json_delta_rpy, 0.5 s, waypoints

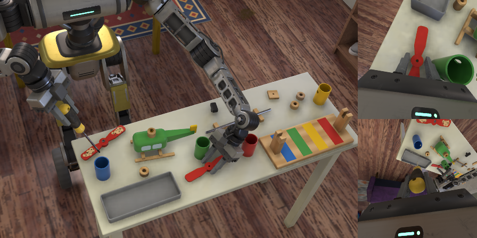R 457 -124 329, 27 37 -89, -72 69 6, 33. L 561 285 17, 13 -58 -80, -98 -22 0, 39. Base. Camera 1232 -174 1308, -55 27 -79, 36 93 7

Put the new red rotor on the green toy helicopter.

{"right": {"position": {"x": 0.0, "y": 0.0, "z": 0.5}, "rotation": {"roll": 0.1, "pitch": -0.1, "yaw": 0.0}, "grip": 0.21}, "left": {"position": {"x": 0.0, "y": 0.0, "z": -1.0}, "grip": 0.00}, "base": {"forward": -0.1, "left": 0.0, "turn_left": 0.0}}
